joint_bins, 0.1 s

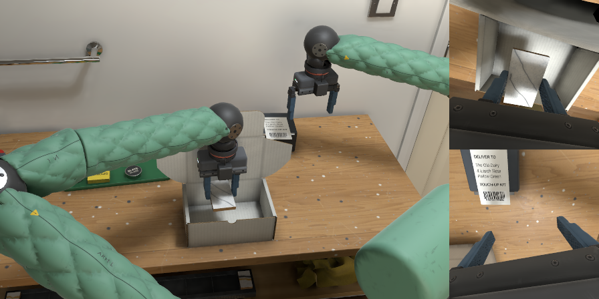R joints 111 39 -93 98 -73 98 -121, 776 -152 185, 0 0 -100, 0 -100 0, 110. L joints 131 47 -116 125 115 -80 64, 592 163 118, 0 0 -100, -10 -99 0, 54. Torso joints 459. Base. Camera -259 436 952, 75 -25 -62, -29 -96 3

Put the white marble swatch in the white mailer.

128 128 128 128 128 128 128 255 128 122 129 126 129 129 130 118 127 128 128 128
